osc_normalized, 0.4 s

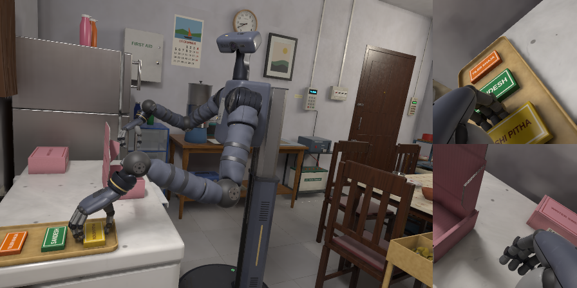R 517 -130 980, -12 22 -97, 88 47 -1, 49, tips 15 15 124, 21 79 126, 3 79 126, -13 79 122, -27 81 109. L 514 483 868, 0 0 -100, -96 -28 0, 47, tips 16 -15 124, 21 -77 125, 4 -77 125, -13 -77 122, -27 -73 109. Base. Camera 313 1218 1281, -15 -97 -19, -99 13 10

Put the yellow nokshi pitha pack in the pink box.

[0.000, 0.000, 0.000, 0.000, 0.000, 0.000, -0.02, 0.000, 0.000, 0.000, 0.000, 0.000, 0.000, 0.000, 0.000, 0.000, 0.000, 0.000, 0.000, 0.000, 0.000, 0.000, -0.056, -0.102, 0.313, 0.000, 0.000, 0.007, 0.33, 0.000, 0.000, 0.000, 0.000, 0.000, 0.000, 0.000, 0.000, 0.000, 0.000, 0.000, 0.000, 0.000, 0.000, 0.000, 0.000, 0.000, 0.000]
